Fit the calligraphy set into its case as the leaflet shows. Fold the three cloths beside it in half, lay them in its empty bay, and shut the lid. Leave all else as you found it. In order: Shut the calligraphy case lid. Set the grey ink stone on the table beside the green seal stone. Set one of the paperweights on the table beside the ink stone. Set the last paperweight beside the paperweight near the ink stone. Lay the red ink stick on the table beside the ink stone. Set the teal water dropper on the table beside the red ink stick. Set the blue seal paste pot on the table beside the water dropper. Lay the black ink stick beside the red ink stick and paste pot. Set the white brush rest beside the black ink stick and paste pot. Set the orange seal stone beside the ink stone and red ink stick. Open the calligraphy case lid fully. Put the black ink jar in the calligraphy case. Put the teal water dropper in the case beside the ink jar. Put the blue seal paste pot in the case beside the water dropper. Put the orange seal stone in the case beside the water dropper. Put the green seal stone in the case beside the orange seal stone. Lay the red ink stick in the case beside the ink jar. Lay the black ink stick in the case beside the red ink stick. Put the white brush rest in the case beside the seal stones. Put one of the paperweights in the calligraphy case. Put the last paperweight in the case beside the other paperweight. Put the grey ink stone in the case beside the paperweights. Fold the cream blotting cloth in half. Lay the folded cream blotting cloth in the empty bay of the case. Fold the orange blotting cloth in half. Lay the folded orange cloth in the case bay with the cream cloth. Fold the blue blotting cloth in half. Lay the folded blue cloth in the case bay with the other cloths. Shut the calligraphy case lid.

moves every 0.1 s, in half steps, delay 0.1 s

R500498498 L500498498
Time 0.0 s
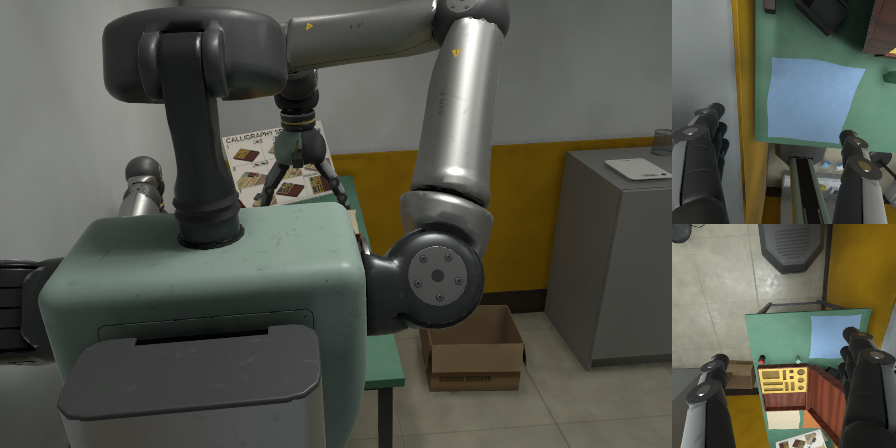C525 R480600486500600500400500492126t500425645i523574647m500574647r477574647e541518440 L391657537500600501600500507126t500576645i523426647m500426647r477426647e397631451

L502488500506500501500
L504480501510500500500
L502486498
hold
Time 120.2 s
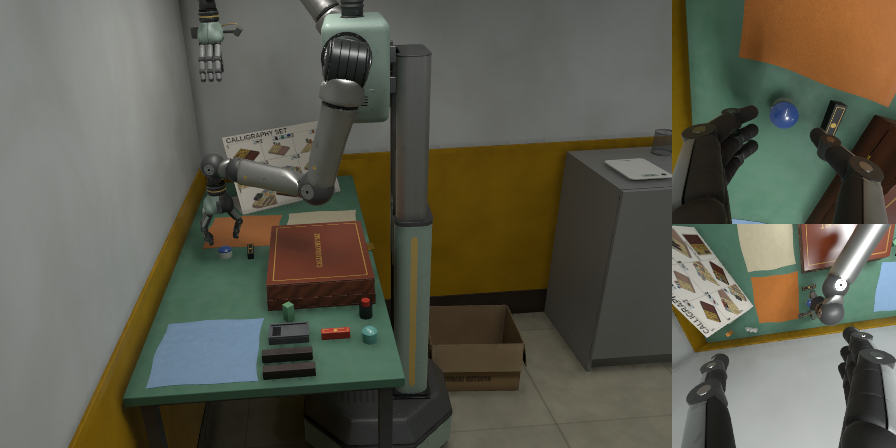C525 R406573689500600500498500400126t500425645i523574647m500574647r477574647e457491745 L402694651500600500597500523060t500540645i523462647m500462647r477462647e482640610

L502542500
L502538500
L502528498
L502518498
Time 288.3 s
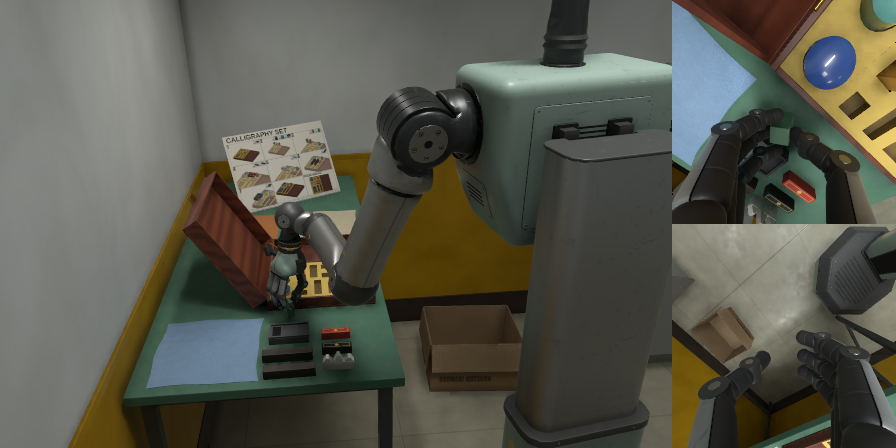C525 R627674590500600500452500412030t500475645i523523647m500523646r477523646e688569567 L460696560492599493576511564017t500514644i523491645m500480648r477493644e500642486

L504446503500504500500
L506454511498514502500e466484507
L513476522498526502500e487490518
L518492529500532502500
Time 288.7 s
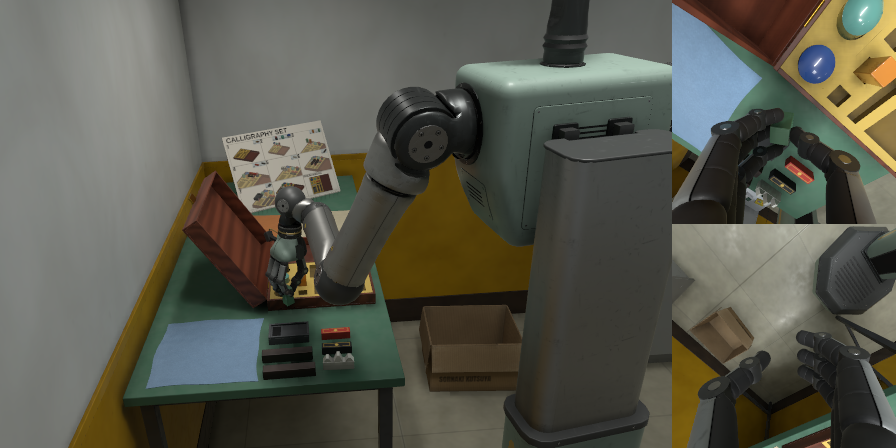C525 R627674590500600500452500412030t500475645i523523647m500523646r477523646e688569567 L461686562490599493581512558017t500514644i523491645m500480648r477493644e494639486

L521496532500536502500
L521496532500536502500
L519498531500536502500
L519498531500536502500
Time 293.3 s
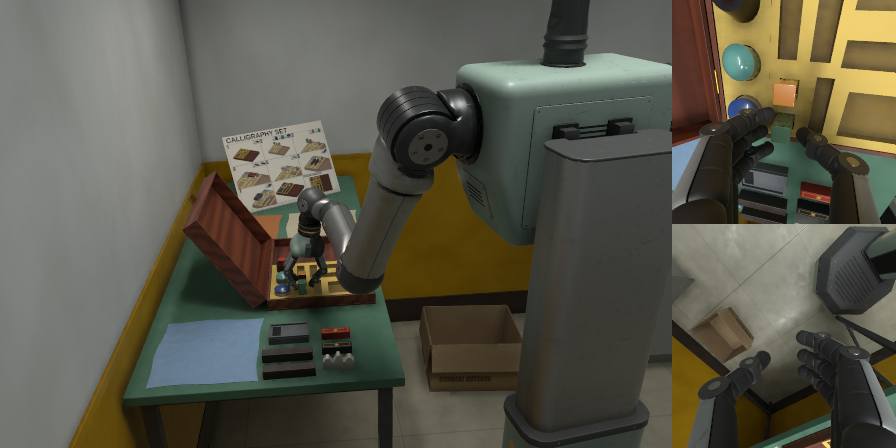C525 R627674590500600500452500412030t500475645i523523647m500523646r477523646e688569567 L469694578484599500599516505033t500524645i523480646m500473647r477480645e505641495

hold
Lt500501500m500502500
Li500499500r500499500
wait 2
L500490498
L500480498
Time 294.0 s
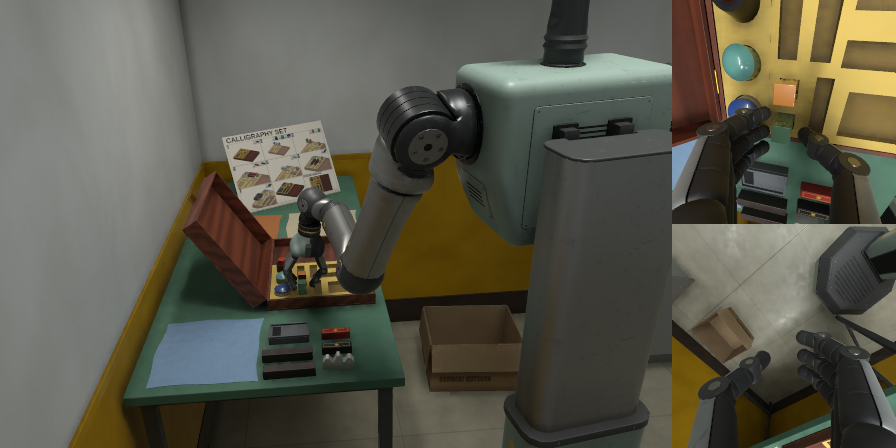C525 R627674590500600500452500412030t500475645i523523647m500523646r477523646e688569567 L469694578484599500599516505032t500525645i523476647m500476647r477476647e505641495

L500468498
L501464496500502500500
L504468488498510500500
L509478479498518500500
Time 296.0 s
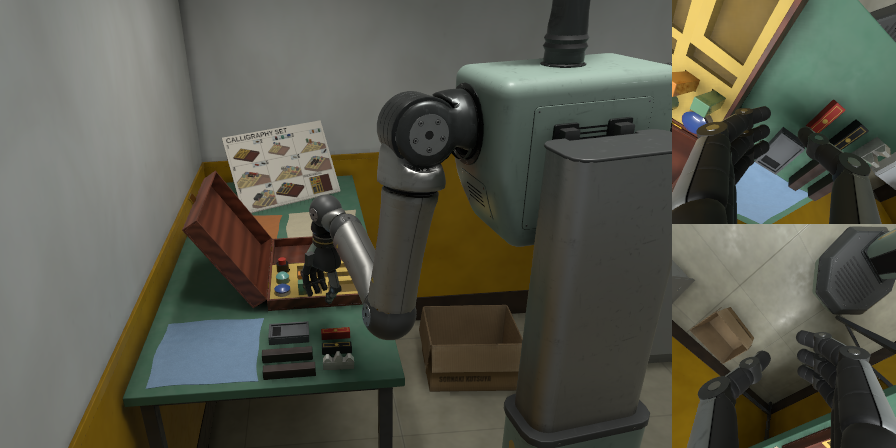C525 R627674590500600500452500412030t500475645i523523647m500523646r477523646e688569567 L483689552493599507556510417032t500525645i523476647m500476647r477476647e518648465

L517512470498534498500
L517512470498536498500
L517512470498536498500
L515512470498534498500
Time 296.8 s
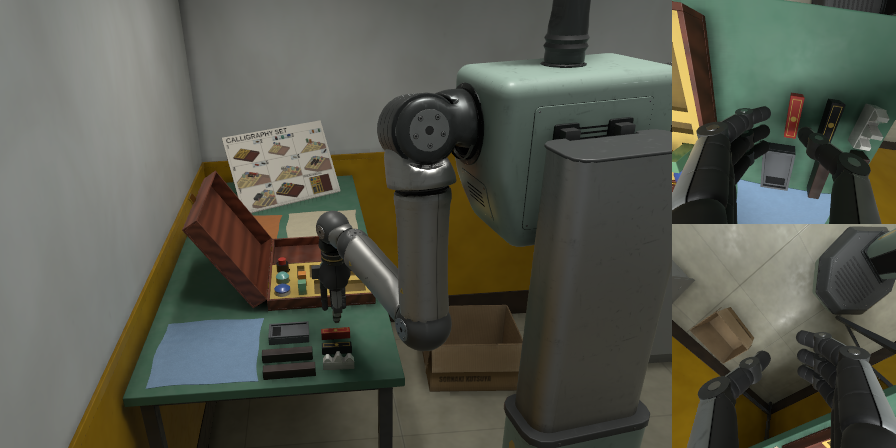C525 R627674590500600500452500412030t500475645i523523647m500523646r477523646e688569567 L491694540499600506509506401032t500525645i523476647m500476647r477476647e532648456

L504512490500504500500
L503512492
L501508496
L501504496
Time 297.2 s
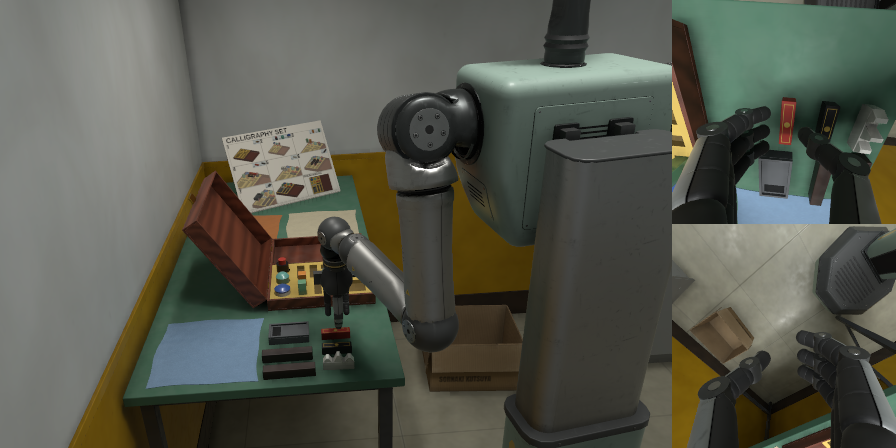C525 R627674590500600500452500412030t500475645i523523647m500523646r477523646e688569567 L492697538499600506504506400032t500525645i523476647m500476647r477476647e534647455

hold
hold
hold
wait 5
L498508498
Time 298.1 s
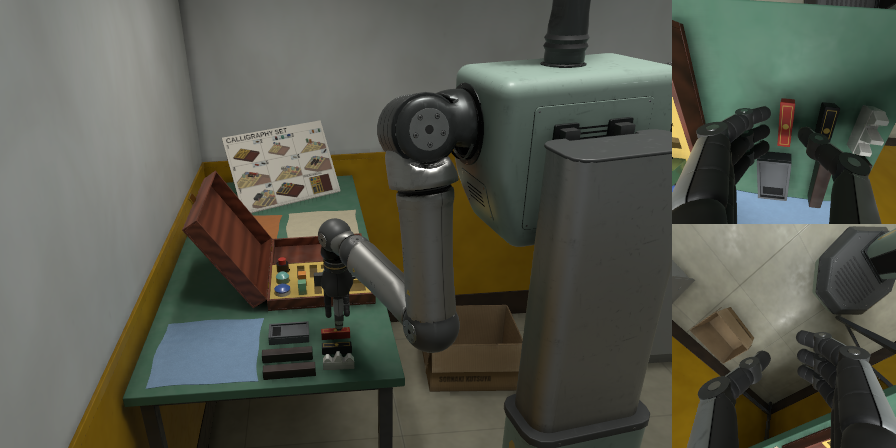C525 R627674590500600500452500412030t500475645i523523647m500523646r477523646e688569567 L492698538499600506504506400032t500525645i523476647m500476647r477476647e535647455

L498518498
L500524498
L500526500
L498520498
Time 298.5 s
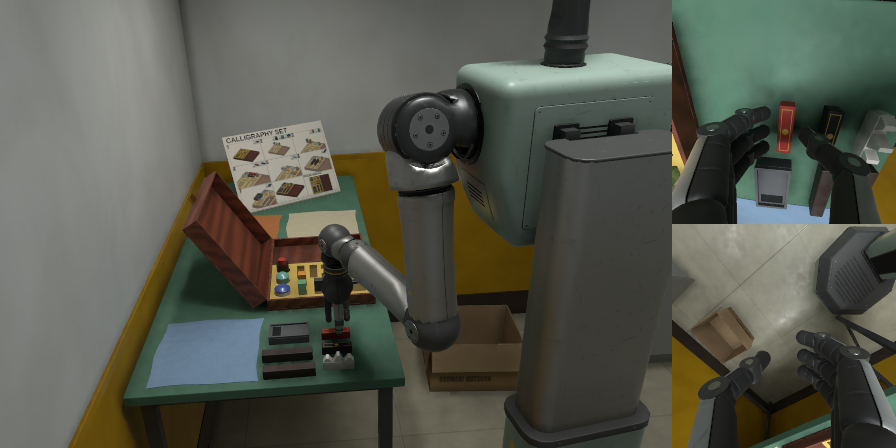C525 R627674590500600500452500412030t500475645i523523647m500523646r477523646e688569567 L492702538500600506504506400032t500525645i523476647m500476647r477476647e535647455

L498514498
L498510498
L500506498
L500502498
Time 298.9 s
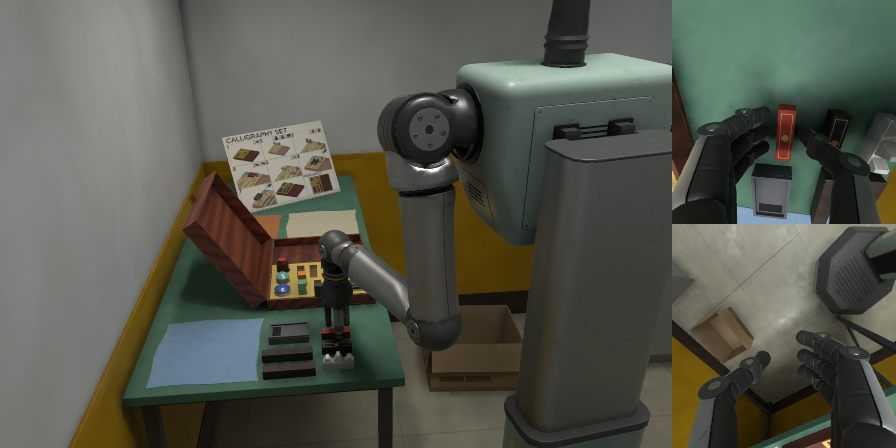C525 R627674590500600500452500412030t500475645i523523647m500523646r477523646e688569567 L492705538500600506504506400032t500525645i523476647m500476647r477476647e536647456

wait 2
Lt500496500i500504500m500504500r500504500
Lt500495500i500505500m500506500r500505500
Lt500495500i500505500r500505500
Lt500495500i500505500m500506500r500505500
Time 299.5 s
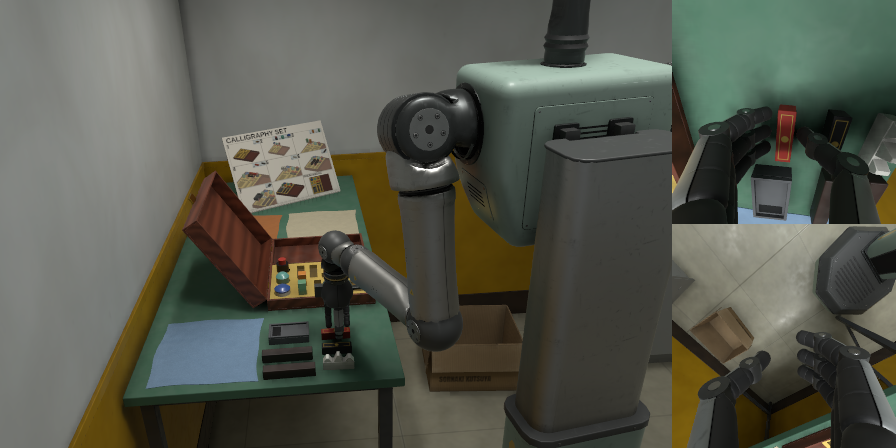C525 R627674590500600500452500412030t500475645i523523647m500523646r477523646e688569567 L492705538500600506504506400027t500523645i523479647m500479647r477479647e536647456

Lt500495500i500505500m500506500r500505500
Lt500495500i500505500m500506500r500505500
Lt500499500i500505500m500501500r500505500
Lt500497499i500501499m500502499r500501499
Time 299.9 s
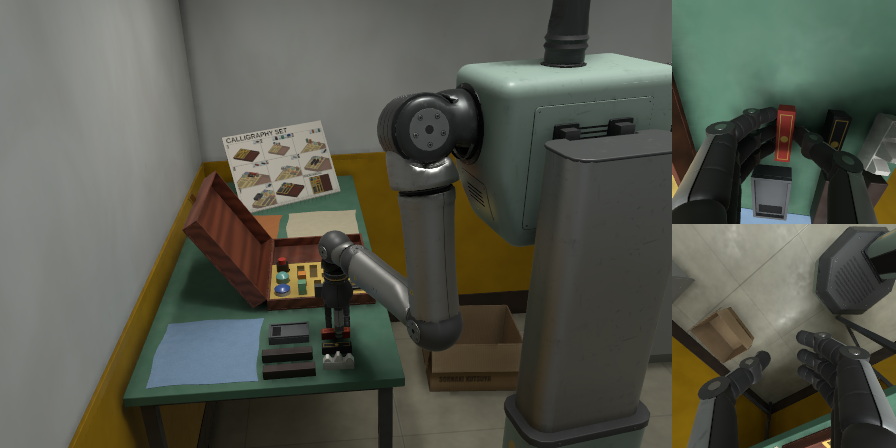C525 R627674590500600500452500412030t500475645i523523647m500523646r477523646e688569567 L492705538500600506504506400017t500519645i523484647m500484647r477484647e536647456

Lt500492497i500503498m500505498r500503498
Lt500487495i500505498m500507498r500505498
Lt500486494i500506498m500508497r500506498
hold
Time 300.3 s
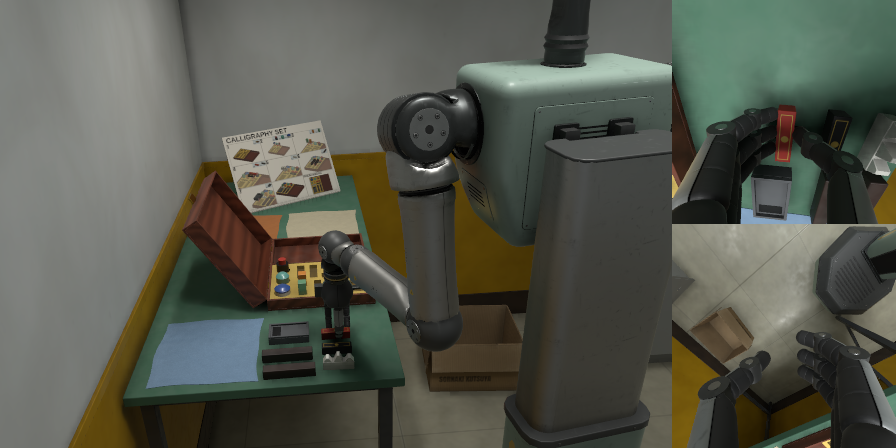C525 R627674590500600500452500412030t500475645i523523647m500523646r477523646e688569567 L492705538500600506504506400016t500518645i523485646m500485647r477485646e536647456

Lt500487495i500507498r500507498
hold
hold
L500488498
L500478498
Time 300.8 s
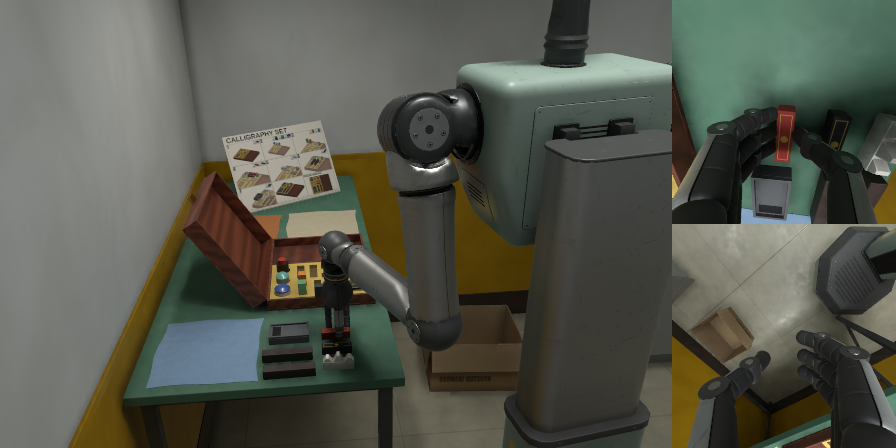C525 R627674590500600500452500412030t500475645i523523647m500523646r477523646e688569567 L492705538500600506504506400015t500518645i523485647m500485647r477485647e536647456

L498468498
L498458500
L497450506500504500500
L498450512500510500500e479504515
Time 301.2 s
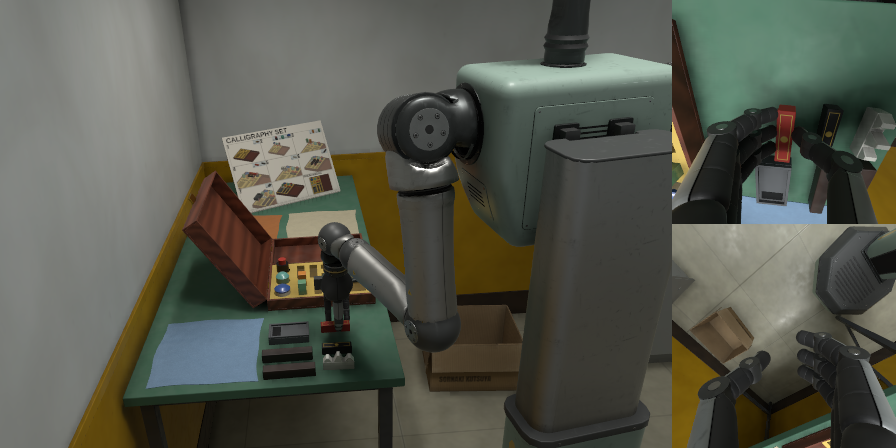C525 R627674590500600500452500412030t500475645i523523647m500523646r477523646e688569567 L492699538499600506504506400015t500518645i523485647m500485647r477485647e535647455

L496466528500520500500e481504531
L493482543500530500500e484504548
L494492552500536500500e487504555
L494496552500536500500e487504555
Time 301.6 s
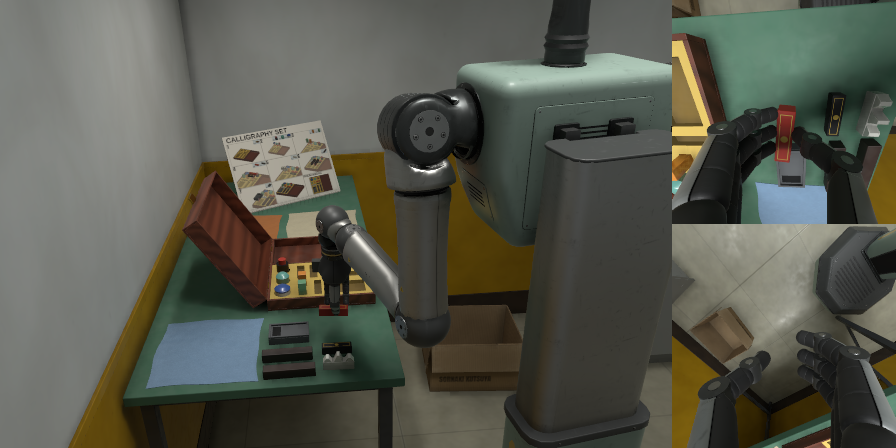C525 R627674590500600500452500412030t500475645i523523647m500523646r477523646e688569567 L491691546500600506486506401015t500518645i523485647m500485647r477485647e531648464

L492494551502536500500e487502555
L492494549502536500500
L494494550500536500500
L494494550500536500500
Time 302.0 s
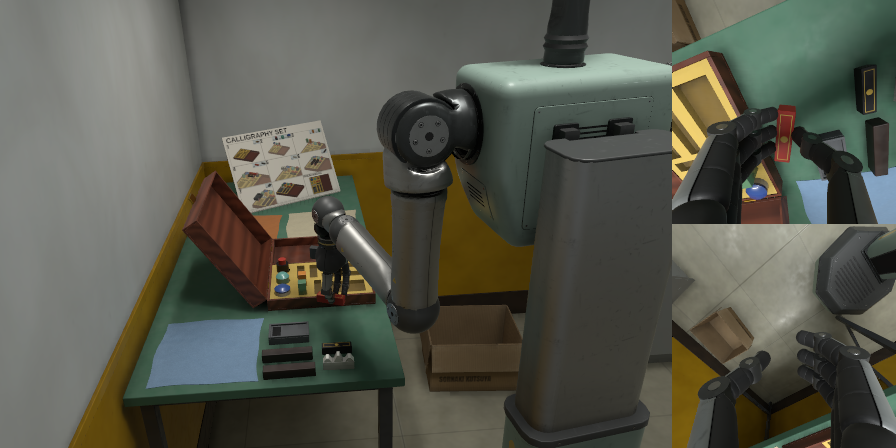C525 R627674590500600500452500412030t500475645i523523647m500523646r477523646e688569567 L489691556501600506463506407015t500518645i523485647m500485647r477485647e529649472

L494494552502536500500
L494494552502536500500
L494494550500536500500
L492494551500536500500
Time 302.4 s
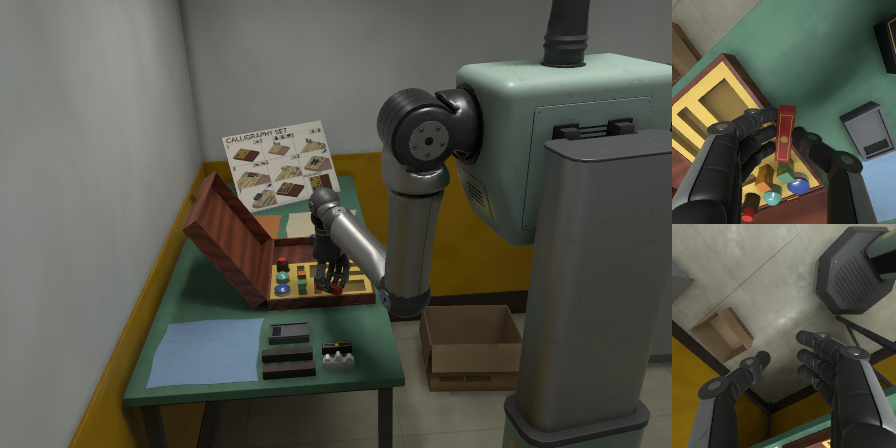C525 R627674590500600500452500412030t500475645i523523647m500523646r477523646e688569567 L488689569503600505437506423015t500518645i523485647m500485647r477485647e525647487

L488496551502536500500
L483498552502536500500
L482498550500536500500
L481498552500536500500
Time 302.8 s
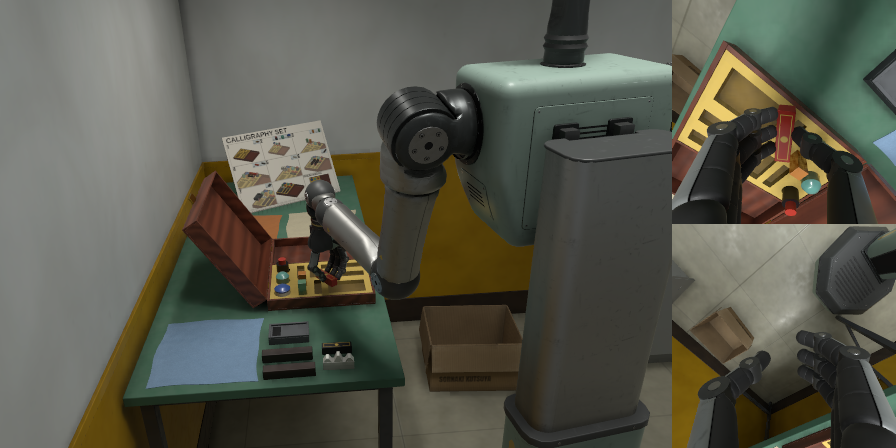C525 R627674590500600500452500412030t500475645i523523647m500523646r477523646e688569567 L486689579504600504420506440015t500518645i523485647m500485647r477485647e522644496

L481500552502536500500
L482500550502536502500
L481498552502536502500
L479498551502534500500
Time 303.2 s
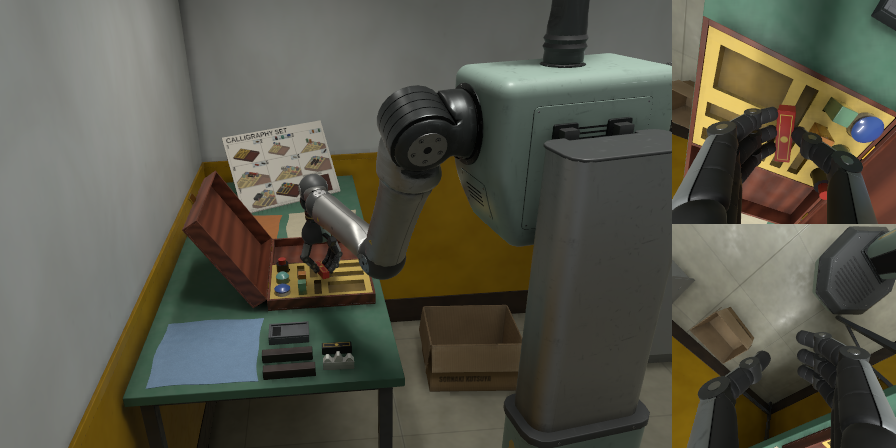C525 R627674590500600500452500412030t500475645i523523647m500523646r477523646e688569567 L482690591505600503406505465015t500518645i523485647m500485647r477485647e516638507

L474500546500532500500
L463500541500528500500
L447504530502520500500
L439510516502512500500
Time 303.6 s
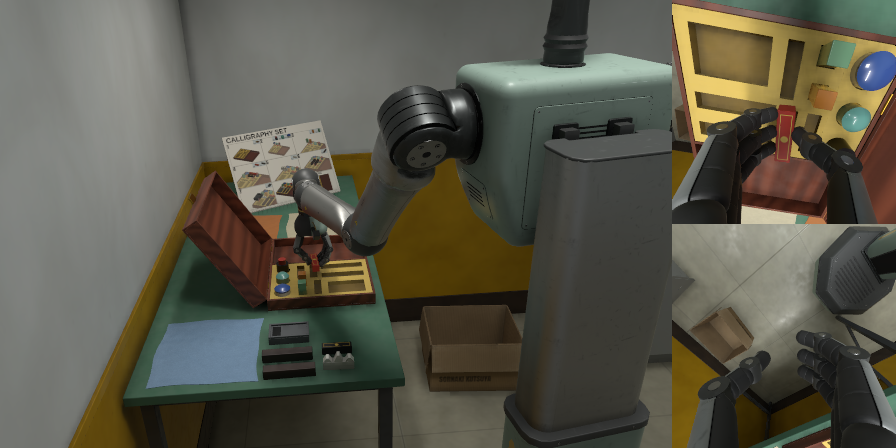C525 R627674590500600500452500412030t500475645i523523647m500523646r477523646e688569567 L476690602505600501401505489015t500518645i523485647m500485647r477485647e508630518

L454516507
L478518500
L492516497
L496510497
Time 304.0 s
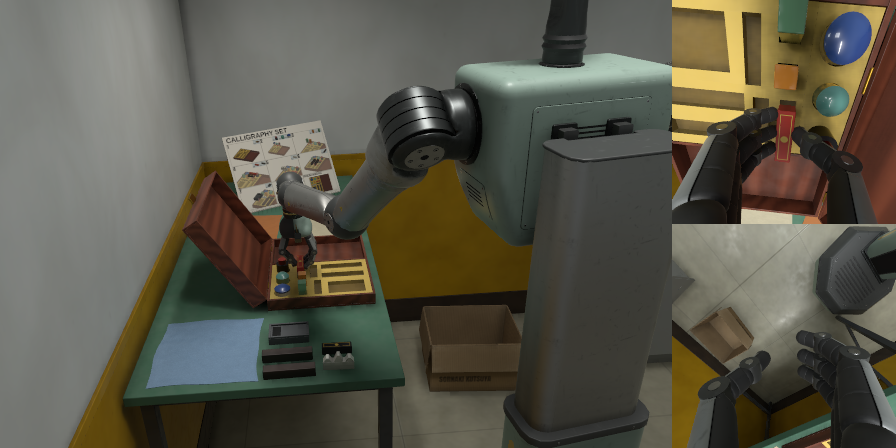C525 R627674590500600500452500412030t500475645i523523647m500523646r477523646e688569567 L466694605505600502400505494015t500518645i523485647m500485647r477485647e500623523

L498506498
hold
L501500496
L501498496500502500500
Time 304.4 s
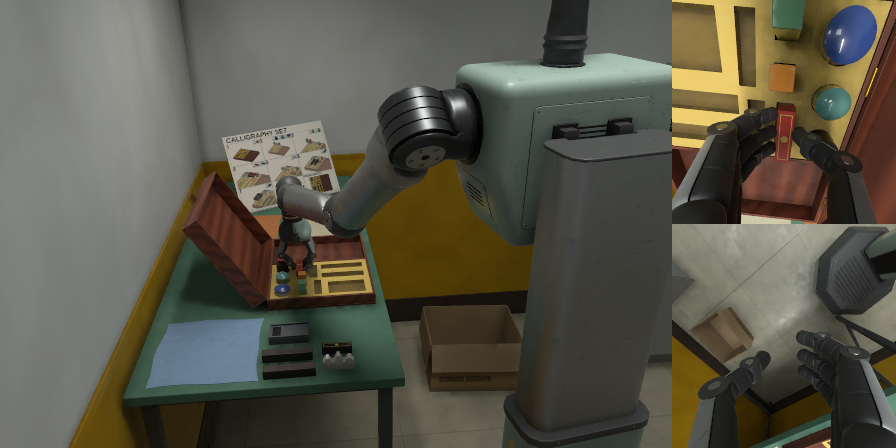C525 R627674590500600500452500412030t500475645i523523647m500523646r477523646e688569567 L465696605505600502400505494015t500518645i523485647m500485647r477485647e499623523

hold
hold
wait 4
L503496496
hold
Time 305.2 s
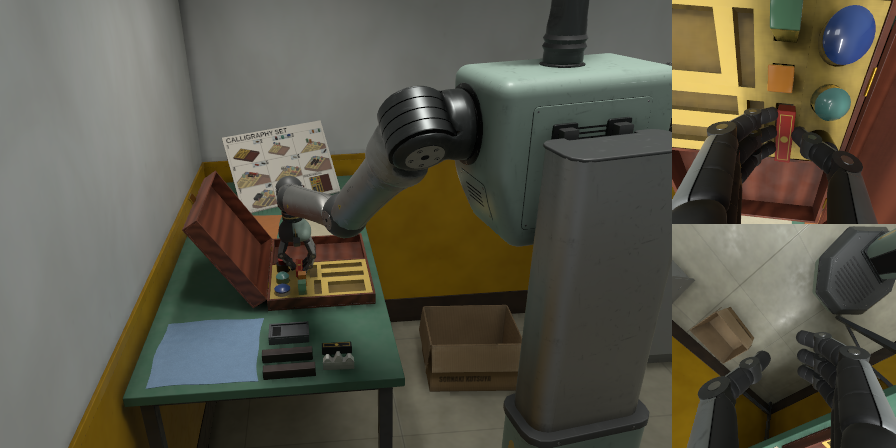C525 R627674590500600500452500412030t500475645i523523647m500523646r477523646e688569567 L465696605505600502400505495015t500518645i523485647m500485647r477485647e499623523

hold
hold
L500498498
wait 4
L503498496
L505500497
L504502499
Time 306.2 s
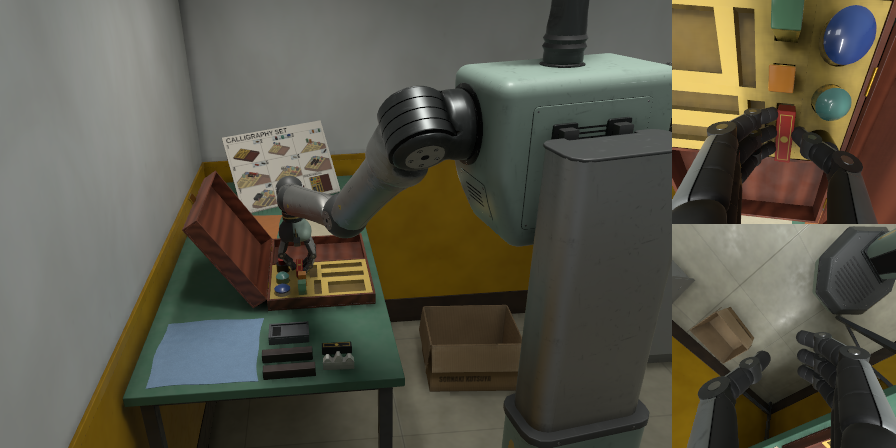C525 R627674590500600500452500412030t500475645i523523647m500523646r477523646e688569567 L465696605505600502400505495015t500518645i523485647m500485647r477485647e499623523

L502502498
L501502496
L501504496
hold
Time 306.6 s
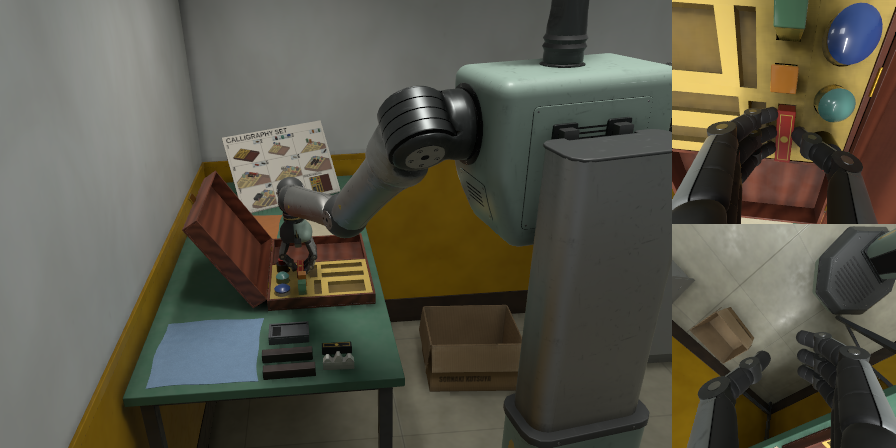C525 R627674590500600500452500412030t500475645i523523647m500523646r477523646e688569567 L466697605505600502400505495015t500518645i523485647m500485647r477485647e499623523

L500500498
hold
hold
hold
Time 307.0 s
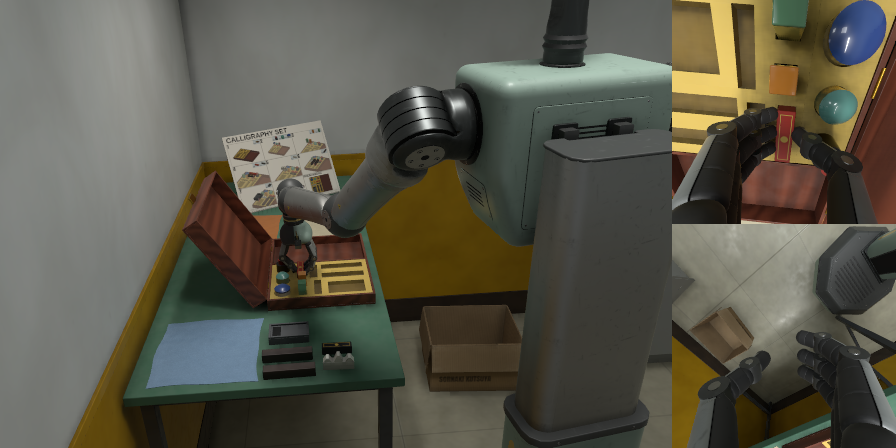C525 R627674590500600500452500412030t500475645i523523647m500523646r477523646e688569567 L466698605505600502400505495015t500518645i523485647m500485647r477485647e499622523

Lt500494498i500504499m500504499r500504499
Lt500501500i500501500m500501500r500501500
Li500499500m500499500r500499500
hold
Lt500500499i500498500m500499500r500498500
Lt500501500m500498500
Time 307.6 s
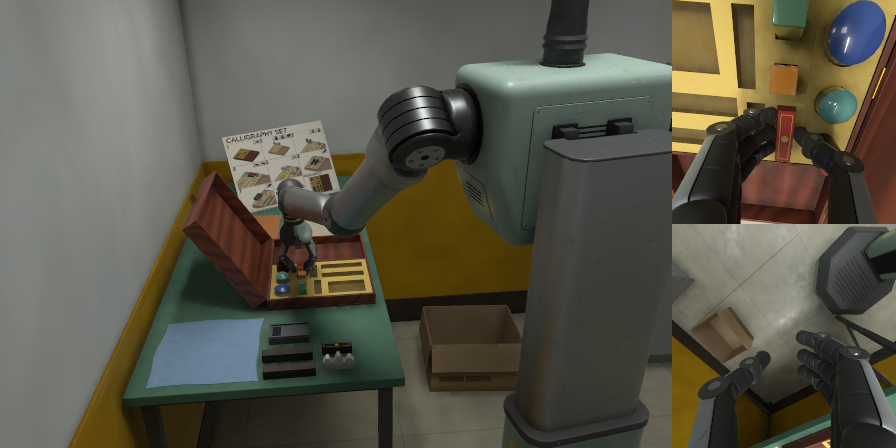C525 R627674590500600500452500412030t500475645i523523647m500523646r477523646e688569567 L466698605505600502400505495018t500520645i523484647m500484647r477484647e499622523

Lt500504500i500496500m500496500r500496500
Lt500503500m500495500
Lt500502500
Lm500499500
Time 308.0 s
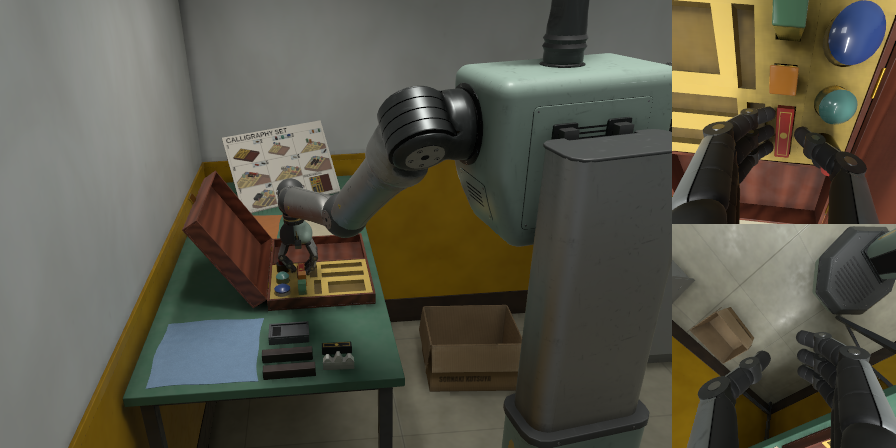C525 R627674590500600500452500412030t500475645i523523647m500523646r477523646e688569567 L466698605505600502400505495024t500522645i523480647m500480647r477480647e499622523

Lm500500499
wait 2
L503488496t500502500i500498500m500498500r500499500
L503478496
L505468497t500501500m500499500
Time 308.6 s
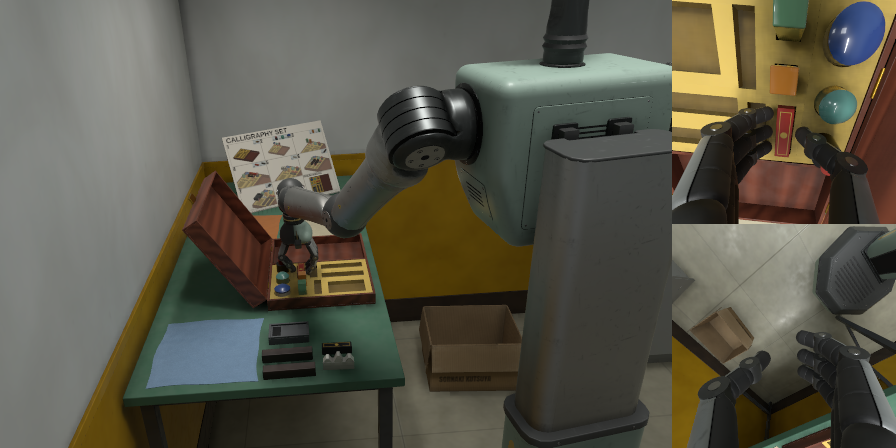C525 R627674590500600500452500412030t500475645i523523647m500523646r477523646e688569567 L466697605505600502400505495026t500523645i523479647m500479646r477479647e499623523

L509462493500496500500
L522466479500490500500
L537474459500482500500
L550482441500472500500
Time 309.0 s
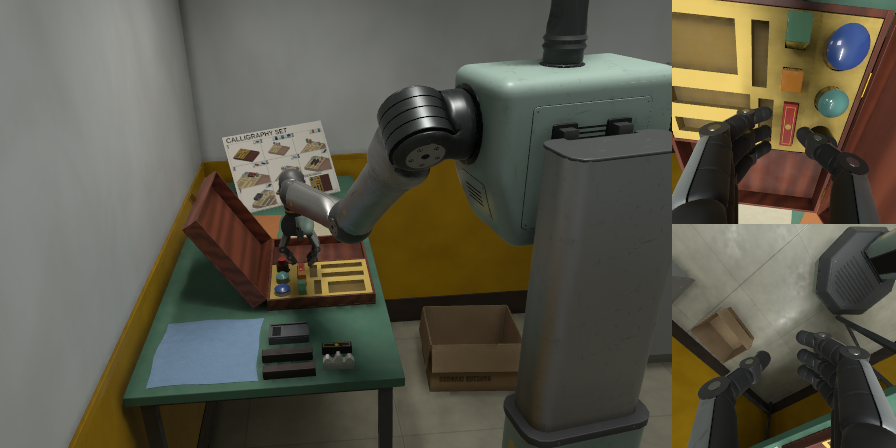C525 R627674590500600500452500412030t500475645i523523647m500523646r477523646e688569567 L469690602505600502401505490028t500524645i523478647m500478646r477478647e506630518

L556490430500466500500
L543496432498466498500
L528500438498464498500
L518502440498464500500
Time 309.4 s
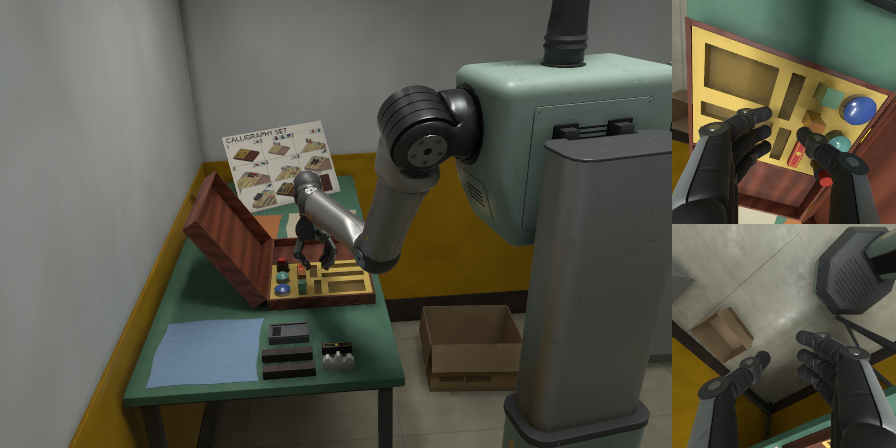C525 R627674590500600500452500412030t500475645i523523647m500523646r477523646e688569567 L479688590504600503405505469028t500524645i523477647m500478646r477478647e516638507

L513504443500464500500
L511502445500464500500
L511502443498464500500
L514502441498464498500e514516450
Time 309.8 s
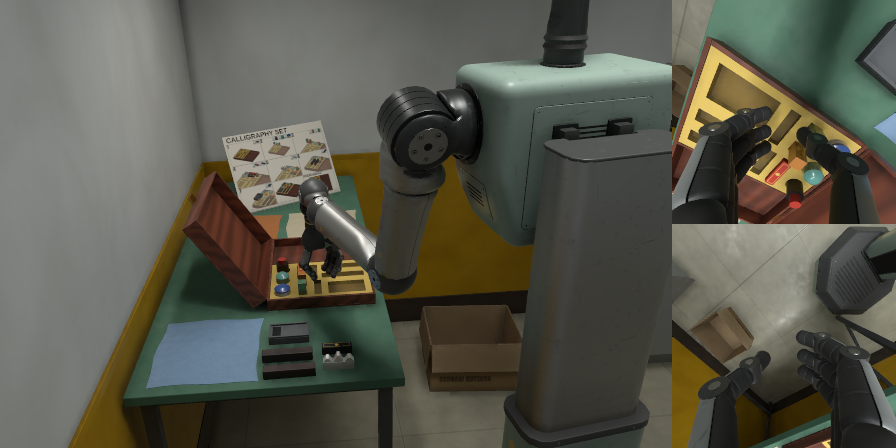C525 R627674590500600500452500412030t500475645i523523647m500523646r477523646e688569567 L482688577503600504418505444028t500524645i523477647m500478646r477478647e523644496

L513502443500466498500
L513502443500464500500
L513502443500464500500
L511502443498464500500
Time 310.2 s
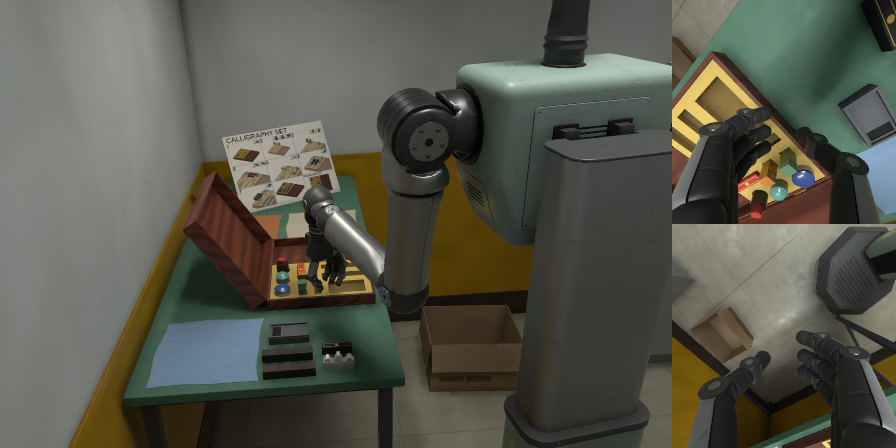C525 R627674590500600500452500412030t500475645i523523647m500523646r477523646e688569567 L485689565503600505436506423028t500524645i523477647m500478646r477478647e527647484

L511502443498464500500
L511502443500466500500
L512502439500464500500
L511506435498464500500
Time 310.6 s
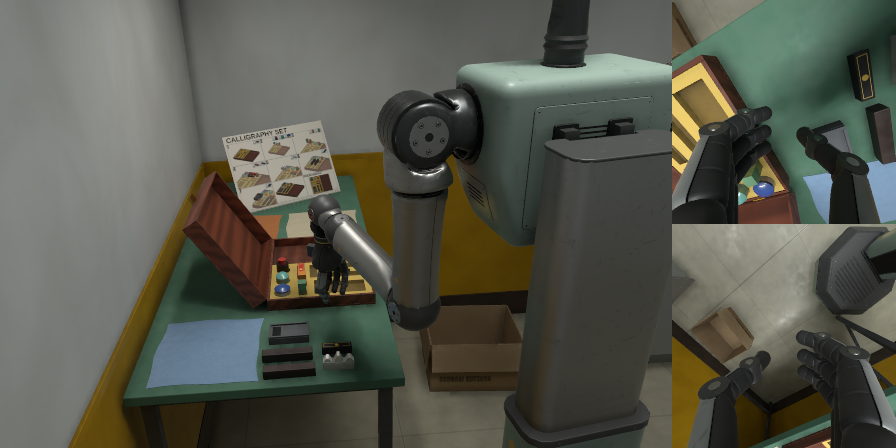C525 R627674590500600500452500412030t500475645i523523647m500523646r477523646e688569567 L488690551501600506462506408028t500524645i523477647m500478646r477478647e531649468

L510512427498464498500
L507514420500466498500
L503516419500466500500
L502518427500472500500
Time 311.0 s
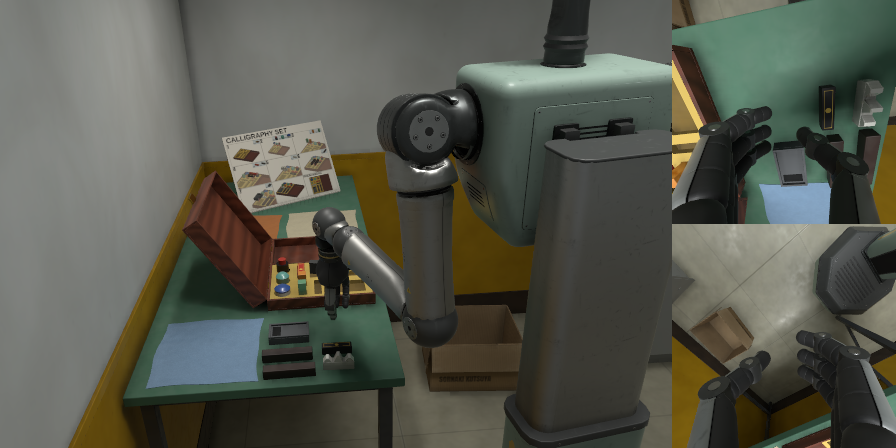C525 R627674590500600500452500412030t500475645i523523647m500523646r477523646e688569567 L490692535501600506489506401028t500524645i523477647m500478646r477478647e538647453

L503516446500480500500
L502514464498488500500
L502514478500494500500
L500512488
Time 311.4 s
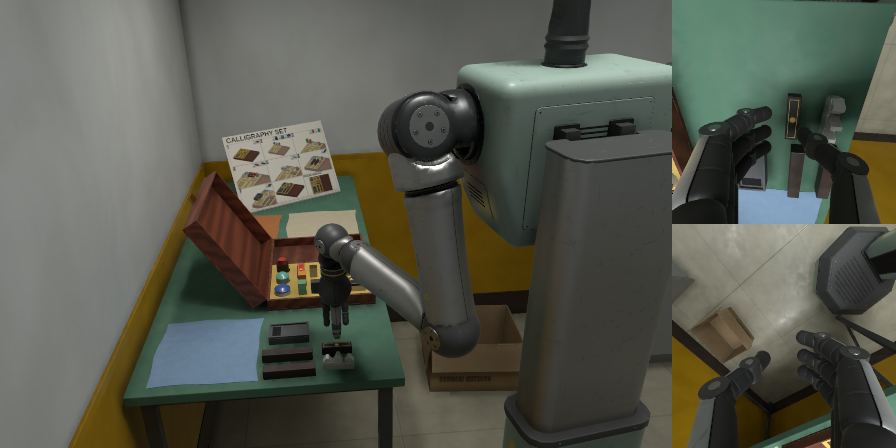C525 R627674590500600500452500412030t500475645i523523647m500523646r477523646e688569567 L491696525500600505503505400028t500524645i523477647m500478646r477478647e543645447

L499508492
L499504494
L499504496
hold
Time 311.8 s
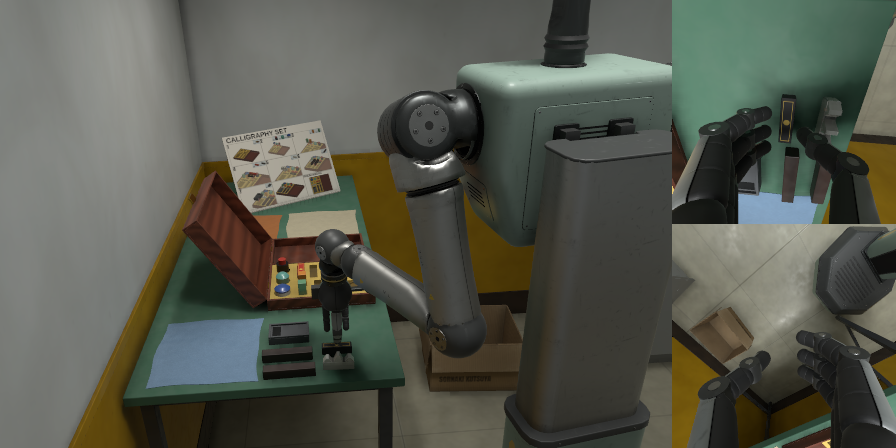C525 R627674590500600500452500412030t500475645i523523647m500523646r477523646e688569567 L491698524500600506503506400028t500524645i523477647m500478646r477478647e545645447

hold
hold
hold
hold
L498500498
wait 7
L498510498
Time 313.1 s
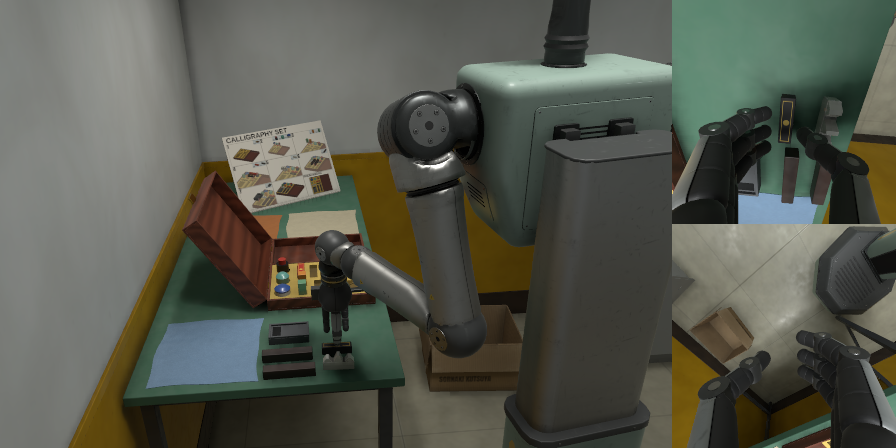C525 R627674590500600500452500412030t500475645i523523647m500523646r477523646e688569567 L491698524500600506503506400028t500524645i523477647m500478646r477478647e545645447

L498518500
L500524500
L500524498
L500520498
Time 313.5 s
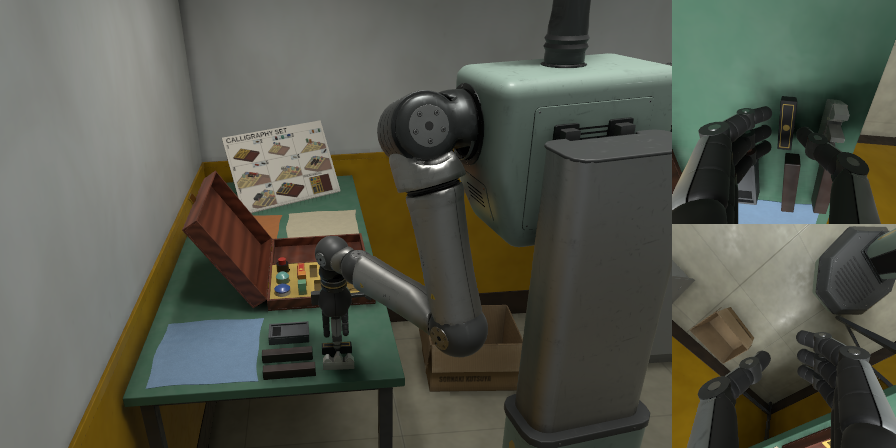C525 R627674590500600500452500412030t500475645i523523647m500523646r477523646e688569567 L491702524500600506503506400028t500524645i523477647m500478646r477478647e545645448

L500514498
L498508500
L498506498498500500500
hold
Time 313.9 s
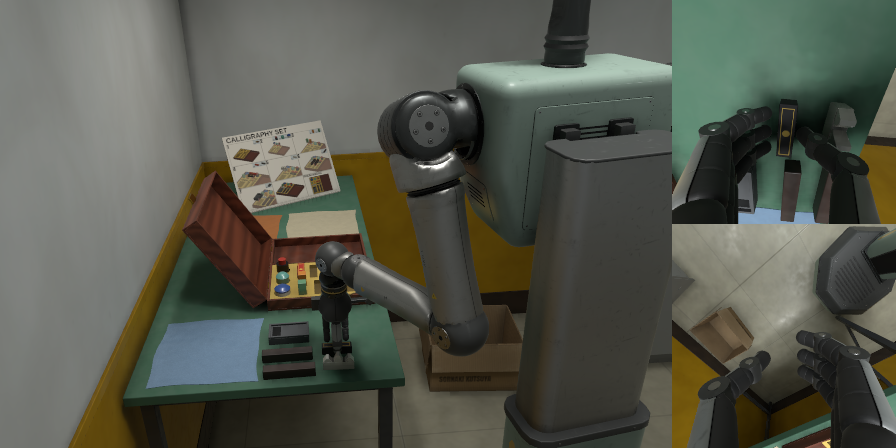C525 R627674590500600500452500412030t500475645i523523647m500523646r477523646e688569567 L491705524500600506503506400028t500524645i523477647m500478646r477478647e546645448

L500500498
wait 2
Lt500498500i500503500m500501500r500503500
Lt500495500i500506500m500505500r500506500
hold
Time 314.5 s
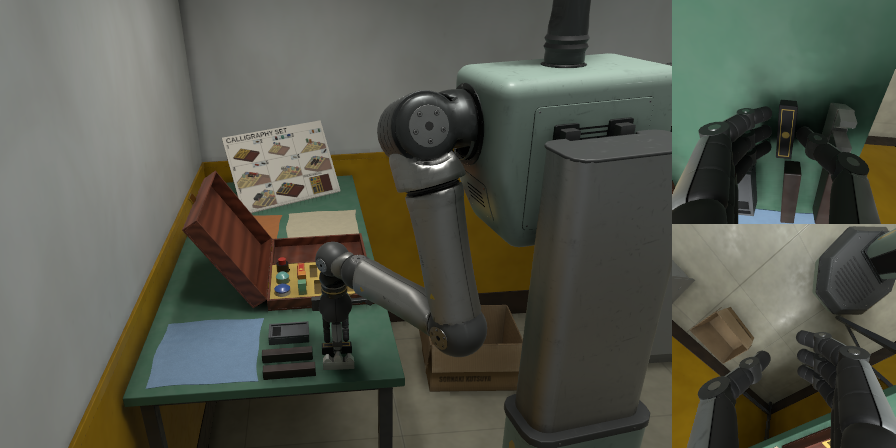C525 R627674590500600500452500412030t500475645i523523647m500523646r477523646e688569567 L491706524500600505503505400028t500524645i523478647m500478646r477479647e545645448

Lt500495500i500506500m500505500r500506500
Lt500495500i500506500m500505500r500506500
Lt500499500i500506499m500505500r500506499
Lt500501500i500501499m500505500r500501499
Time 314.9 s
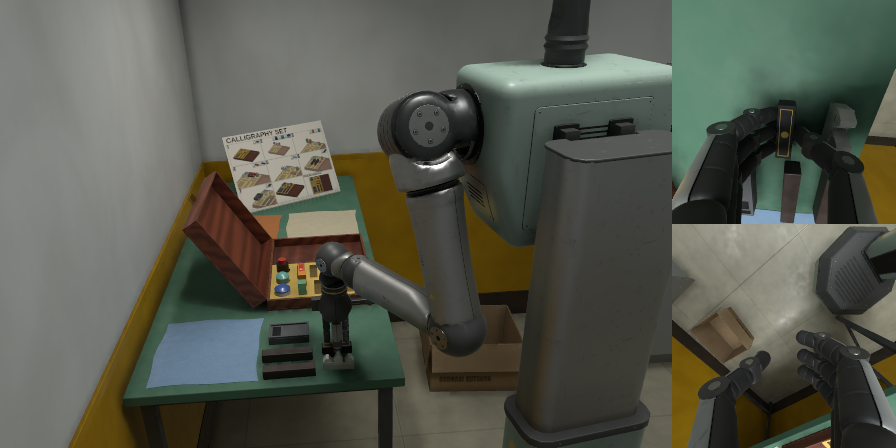C525 R627674590500600500452500412030t500475645i523523647m500523646r477523646e688569567 L491706524500600505503505400018t500519645i523484647m500484647r477485647e545645448

Lt500495499i500503499m500501500r500503499
Lt500489496i500504498m500501499r500505498
Lt500484494i500507498m500504498r500507498
Lm500506497r500508497
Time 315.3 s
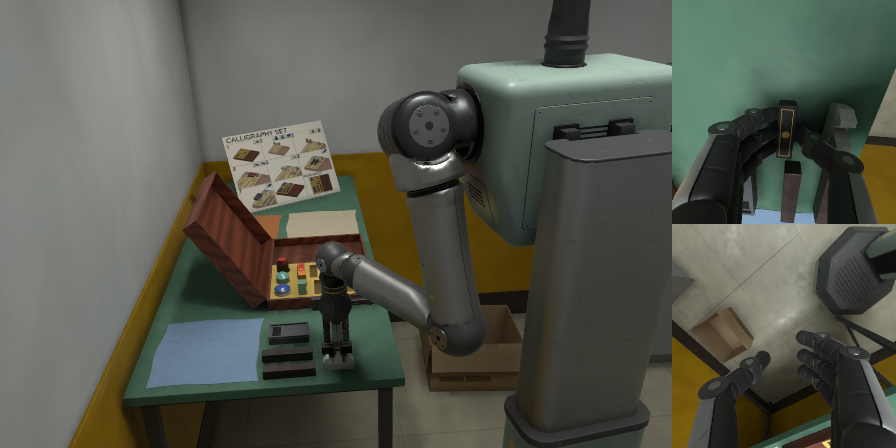C525 R627674590500600500452500412030t500475645i523523647m500523646r477523646e688569567 L491706524500600505503505400017t500519645i523485647m500485647r477486647e545645448

Li500508498
Li500508497r500509497
hold
hold
L498490498
